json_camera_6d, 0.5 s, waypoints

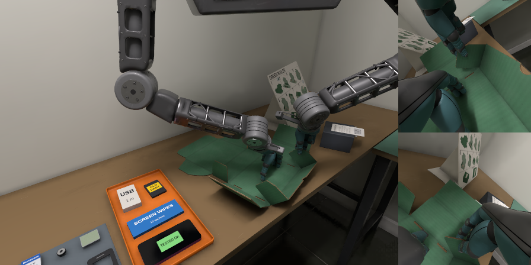R 358 62 788, 3 88 47, 55 -41 73, 0, tips 14 40 124, 26 53 126, 4 51 123, -10 41 58. L 255 136 795, 5 89 46, -67 37 -64, 85, tips 14 3 124, 23 -96 125, 5 -98 124, -10 -41 64. Base. Camera 513, -4 -89 -46
{"right": {"position": [0.358, 0.062, 0.788], "rotation": [-0.837, -0.235, 0.494, 0.547, -0.406, 0.732], "gripper": 0.000, "thumb": [0.014, 0.040, 0.124], "index": [0.026, 0.053, 0.126], "middle": [0.004, 0.051, 0.123], "ring": [-0.010, 0.041, 0.058]}, "left": {"position": [0.255, 0.136, 0.795], "rotation": [0.740, 0.273, -0.615, -0.671, 0.368, -0.644], "gripper": 0.085, "thumb": [0.014, 0.003, 0.124], "index": [0.023, -0.096, 0.125], "middle": [0.005, -0.098, 0.124], "ring": [-0.010, -0.041, 0.064]}, "base": [0.000, 0.000, 0.000]}

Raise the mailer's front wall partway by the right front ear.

{"right": {"position": [0.334, 0.065, 0.815], "rotation": [-0.827, -0.112, 0.551, 0.547, -0.385, 0.744], "gripper": 0.000, "thumb": [0.019, 0.071, 0.109], "index": [0.019, 0.035, 0.118], "middle": [0.005, 0.042, 0.119], "ring": [-0.010, 0.042, 0.057]}, "left": {"position": [0.249, 0.147, 0.799], "rotation": [0.739, 0.277, -0.614, -0.673, 0.332, -0.660], "gripper": 0.084, "thumb": [0.015, 0.003, 0.124], "index": [0.024, -0.097, 0.125], "middle": [0.007, -0.097, 0.126], "ring": [-0.010, -0.041, 0.065]}, "base": [0.000, 0.000, 0.000]}
